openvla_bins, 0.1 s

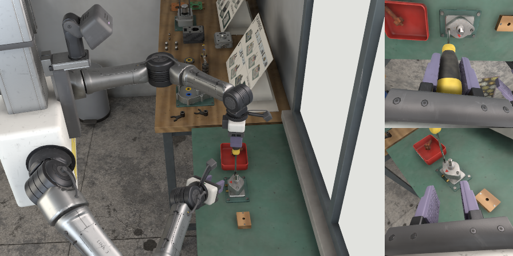R 70 179 1575, 51 -15 85, 84 31 -45, 36. L 149 41 1665, 3 78 62, -13 62 -77, 29. Base. Camera 1280, -4 -78 -62

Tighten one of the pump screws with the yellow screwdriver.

128 128 128 128 128 128 97 128 127 127 127 102 107 0 128 128 128
